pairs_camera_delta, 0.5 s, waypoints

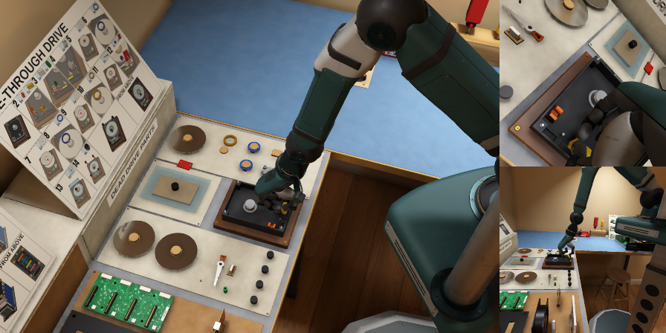R 75 98 1322, 35 64 69, -88 -2 47, 0, tips 18 34 107, 19 53 108, 6 44 66. Base. Camera 1145, 0 -62 -79

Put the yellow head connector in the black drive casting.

position x=+2 y=+9 z=+9 rotation rx=+1.3 ry=-1.6 rz=+4.4 grip=+1 thumb thumb_x=+0 thumb_y=+3 thumb_z=-2 index index_x=+1 index_y=-4 index_z=-2 middle middle_x=+0 middle_y=+0 middle_z=+1 | base forward=+0 left=+0 turn_left=+0.0
